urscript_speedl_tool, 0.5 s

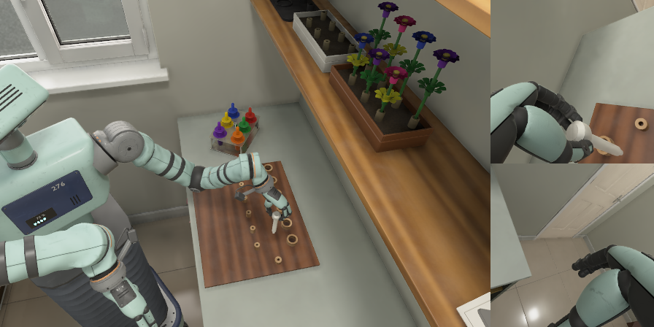R -210 733 241, 0 100 0, 66 0 -75, 81, tips 13 -10 103, 18 89 104, 3 90 105. L 104 896 597, 1 100 0, -92 1 40, 21, tips 13 -23 104, 18 -56 105, 3 -57 105. Base. Camera 1096, 1 74 67, 100 -1 0

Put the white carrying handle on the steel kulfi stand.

speedl(in_tool([0.000, 0.000, 0.000, 0.00, 0.00, 0.00]), a=5) # right
rq_move(0) # right
set_thumb([0.000, 0.000, 0.000]) # right
set_index([0.000, 0.000, 0.000]) # right
set_middle([0.000, 0.000, 0.000]) # right
speedl(in_tool([-0.183, 0.137, -0.046, -0.01, 0.00, -0.46]), a=5) # left
rq_move(235) # left
set_thumb([0.000, 0.000, 0.000]) # left
set_index([0.000, 0.000, 0.000]) # left
set_middle([0.000, 0.000, 0.000]) # left
set_base([0.000, 0.000, 0.000])
